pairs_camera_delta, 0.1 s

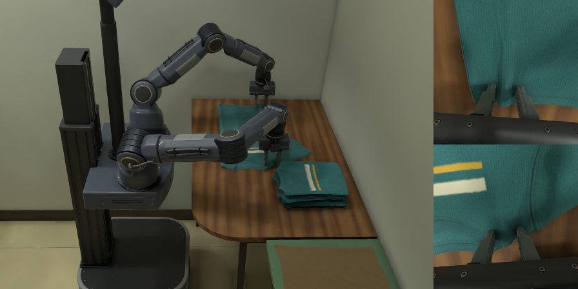R 212 69 1934, -2 82 56, 100 0 4, 35. L 198 -174 2285, -3 80 60, -100 -1 -3, 32. Base. Camera 1163, 3 -82 -57

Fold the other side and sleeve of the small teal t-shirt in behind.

R: position x=-2 y=+3 z=+1 rotation rx=-0.1 ry=+0.0 rz=+0.1 grip=-3 | L: position x=-2 y=+3 z=+2 rotation rx=+0.0 ry=+0.0 rz=+0.0 grip=-2
